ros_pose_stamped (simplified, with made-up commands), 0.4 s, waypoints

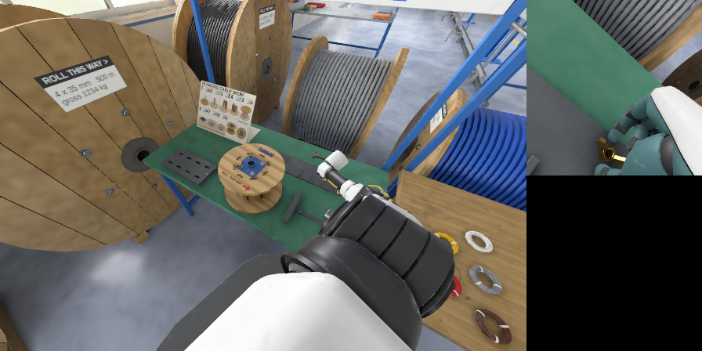R 290 -728 803, -1 -1 -100, 40 -92 0, 15, tips 15 26 124, 15 67 126, 7 44 74, -10 40 66, -22 40 59. Base. Head -41 51. Camera 47 -57 1546, 47 -41 -78, -66 -76 0
pose: {position: {x: 0.2895, y: -0.7275, z: 0.8031}, orientation: {x: 0.979, y: 0.205, z: -0.004, w: 0.002}}
gripper: {position: 0.0150}
thumb: {thumb_x: 0.0148, thumb_y: 0.0256, thumb_z: 0.1242}
index: {index_x: 0.0152, index_y: 0.0674, index_z: 0.1256}
middle: {middle_x: 0.0065, middle_y: 0.0437, middle_z: 0.0742}
ring: {ring_x: -0.0096, ring_y: 0.0397, ring_z: 0.0659}
little: {little_x: -0.0216, little_y: 0.0395, little_z: 0.0594}
base: {forward: 0.0000, left: 0.0000, turn_left: 0.000}
head: {pan: -0.714, tilt: 0.891}

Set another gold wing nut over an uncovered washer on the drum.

pose: {position: {x: 0.2895, y: -0.7275, z: 0.8029}, orientation: {x: 0.979, y: 0.205, z: -0.003, w: 0.002}}
gripper: {position: 0.0076}
thumb: {thumb_x: 0.0148, thumb_y: 0.0305, thumb_z: 0.1242}
index: {index_x: 0.0154, index_y: 0.0627, index_z: 0.1255}
middle: {middle_x: 0.0065, middle_y: 0.0437, middle_z: 0.0743}
ring: {ring_x: -0.0097, ring_y: 0.0399, ring_z: 0.0659}
little: {little_x: -0.0213, little_y: 0.0396, little_z: 0.0595}
base: {forward: 0.0004, left: -0.0002, turn_left: 0.000}
